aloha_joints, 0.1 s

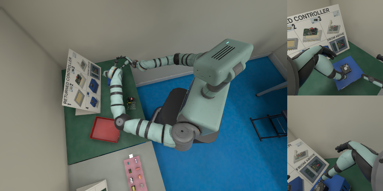R joints 37 32 -39 94 144 52 -46, 639 -129 141, 72 64 -27, 67 -74 1, 81, tips 13 -10 103, 18 89 104, 3 90 105. L joints 76 28 -58 76 70 -81 126, 631 -9 177, 7 -56 -83, -87 -44 23, 60, tips 13 -3 105, 18 -76 106, 4 -76 105. Torso joints 262. Base. Camera 230 348 1005, 12 -34 -93, -90 -43 3
[1.335, 0.496, -1.012, 1.327, 1.228, -1.409, 2.197, 0.75, 0.013, -0.003, 0.105, 0.018, -0.076, 0.106, 0.004, -0.076, 0.105, 0.638, 0.554, -0.673, 1.635, 2.505, 0.916, -0.801, 1.00, 0.013, -0.010, 0.103, 0.018, 0.089, 0.104, 0.003, 0.090, 0.105, 0.262, 0.000, 0.000, 0.000]

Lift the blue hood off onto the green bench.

[1.376, 0.344, -1.097, 1.133, 1.110, -1.396, 2.184, 0.75, 0.013, -0.003, 0.104, 0.018, -0.076, 0.105, 0.004, -0.076, 0.105, 0.616, 0.522, -0.726, 1.702, 2.478, 1.131, -1.008, 1.00, 0.013, -0.010, 0.103, 0.018, 0.089, 0.104, 0.003, 0.090, 0.105, 0.262, 0.000, 0.000, 0.000]
